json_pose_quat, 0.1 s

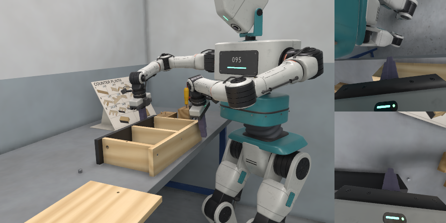R 355 -416 44, -16 -7 -98, -87 -45 18, 0. L 206 -134 45, -30 -16 -94, 83 44 -34, 0. Base. Camera 1006 780 420, -54 -82 -21, -83 56 -3
{"right": {"position": [0.355, -0.416, 0.044], "rotation": [0.073, 0.851, -0.518, -0.050], "gripper": 0.000}, "left": {"position": [0.206, -0.134, 0.045], "rotation": [0.088, -0.506, -0.845, 0.148], "gripper": 0.000}, "base": [0.000, 0.000, 0.000]}

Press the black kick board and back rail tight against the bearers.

{"right": {"position": [0.356, -0.416, 0.044]}, "left": {"position": [0.206, -0.133, 0.045], "rotation": [0.087, -0.506, -0.845, 0.150]}}
